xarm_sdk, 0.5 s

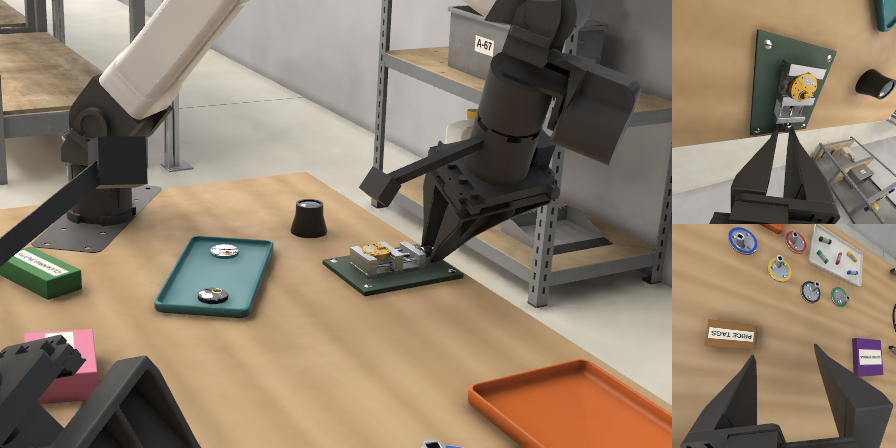R 313 -312 113, 58 18 -79, 76 -47 44, 75. L 401 247 21, -16 38 -91, -56 73 40, 14. Camera 450 -722 397, -14 93 -35, 99 16 4
right.set_servo_cartesian([312.7, -312.4, 113.0, 150.7, -24.5, 71.1])
right.set_gripper_position(850)
left.set_servo_cartesian([401.2, 246.8, 21.1, 156.2, 5.8, -145.0])
left.set_gripper_position(163)

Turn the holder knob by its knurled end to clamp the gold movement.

right.set_servo_cartesian([312.7, -312.2, 113.1, 150.7, -24.5, 71.2])
left.set_servo_cartesian([400.3, 248.3, 21.7, 155.7, 5.9, -145.1])
left.set_gripper_position(87)
